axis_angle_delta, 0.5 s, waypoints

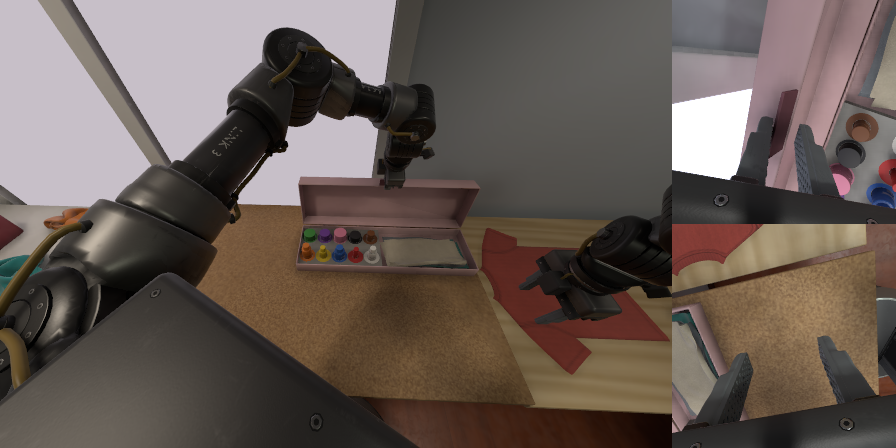R 498 -218 1013, 8 4 -100, -88 -47 -9, 59. L 704 190 1034, 42 20 -89, -78 -42 -46, 21. Base. Head 30 47. Camera 119 40 1463, 59 34 -73, 50 -87 0

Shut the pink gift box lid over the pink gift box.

right position: 0.0 0.0 0.0; rotation: 0.27 -0.96 -0.01 0.8
left position: -1.5 -0.8 0.0; rotation: -0.34 0.86 -0.39 0.1; gripper: 2.1
base: 0.0 0.0 0.0
head: -0.1 0.1
